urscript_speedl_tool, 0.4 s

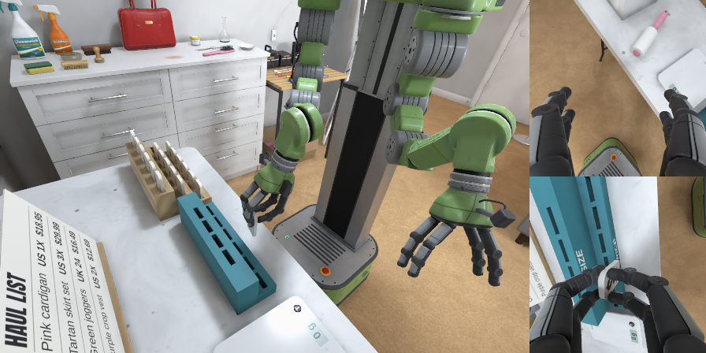R 12 497 497, -31 94 -15, 85 35 40, 3, tips 18 -25 148, 18 -6 134, -18 -7 134, -18 -27 148. L 359 425 308, -8 88 -47, -100 -8 3, 126, tips 18 74 147, 18 -74 147, -18 -74 147, -18 74 147. Base. Camera 611, 3 60 80, 100 -6 0

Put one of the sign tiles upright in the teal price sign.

speedl(in_tool([-0.140, -0.053, -0.052, 0.08, -0.09, -0.24]), a=5) # right
rq_move(255) # right
set_thumb([0.000, 0.000, 0.000]) # right
set_index([0.000, 0.000, 0.000]) # right
set_middle([0.000, 0.000, 0.000]) # right
set_ring([0.000, 0.000, 0.000]) # right
speedl(in_tool([0.000, 0.000, 0.000, 0.00, 0.00, 0.00]), a=5) # left
rq_move(0) # left
set_thumb([0.000, 0.000, 0.000]) # left
set_index([0.000, 0.000, 0.000]) # left
set_middle([0.000, 0.000, 0.000]) # left
set_ring([0.000, 0.000, 0.000]) # left
set_base([0.000, 0.000, 0.000])
